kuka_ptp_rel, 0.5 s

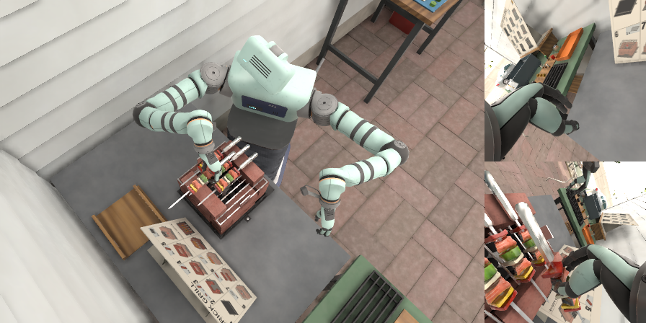R joints 97 57 -36 113 119 -115 46, 522 -105 285, 23 -23 -94, 51 86 -9, 23, tips 12 21 104, 21 57 106, 5 58 105. L joints 98 86 -60 113 109 -110 114, 562 308 228, -2 -6 -100, -88 -48 5, 24, tips 12 -21 105, 20 -57 105, 5 -58 105. Torso joints 130. Base. Camera 905 70 1295, -42 -7 -91, -28 96 6

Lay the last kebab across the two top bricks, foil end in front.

R: PTP_REL {A1 10.13, A2 -13.85, A3 -9.93, A4 -1.82, A5 -4.21, A6 -1.08, A7 14.16}
R: GRIP(8.4)
R: SET_index({index_x -0.3, index_y -1.0, index_z -0.9})
R: SET_middle({middle_x 1.2, middle_y -0.9, middle_z 0.0})
L: PTP_REL {A1 -0.15, A2 -0.28, A3 -0.17, A4 -0.02, A5 -0.25, A6 0.05, A7 0.16}
L: GRIP(24.2)
SET_torso({t1 1.3})
